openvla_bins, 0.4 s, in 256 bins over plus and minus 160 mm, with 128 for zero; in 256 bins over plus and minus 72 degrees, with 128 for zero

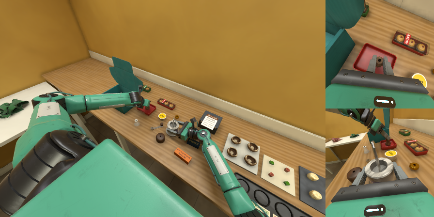R 62 113 784, -79 -21 57, 57 -58 58, 73. L -122 -34 930, 23 12 97, 94 24 -26, 20. Base. Head 37 44. Camera 689, 0 -71 -70

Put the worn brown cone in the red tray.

128 128 128 128 128 128 151 127 133 133 128 128 128 107 128 128 128 128 128
